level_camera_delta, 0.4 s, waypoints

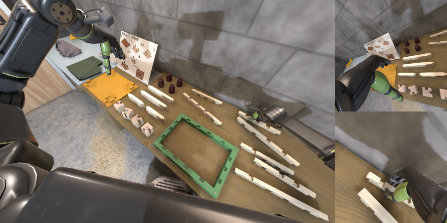R 526 578 385, 5 100 7, 64 -9 76, 18, tips 16 31 125, 21 64 126, 5 64 126, -10 40 66, -21 39 60. L -210 243 428, 0 100 0, -19 0 -98, 96, tips 15 12 123, 21 -106 124, 4 -106 125, -13 -107 122, -28 -104 102. Base. Camera 602, 0 80 60, 100 0 0

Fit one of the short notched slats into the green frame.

R500500500500500500482t500509499i500493499m500493499r499500500l500500500 L500500500500500500500 B500500500
